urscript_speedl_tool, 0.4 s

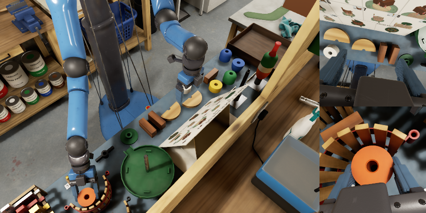R -293 948 221, 8 78 -62, -99 -1 -14, 70. L 115 709 569, 0 100 0, -72 0 -70, 94. Base. Camera 1013, 0 82 57, 100 0 0

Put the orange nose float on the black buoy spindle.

speedl(in_tool([0.089, -0.003, -0.157, 0.02, 0.00, 0.00]), a=5) # right
rq_move(92) # right
speedl(in_tool([0.000, 0.000, 0.000, 0.00, 0.00, 0.00]), a=5) # left
rq_move(0) # left
set_base([0.000, 0.000, 0.000])
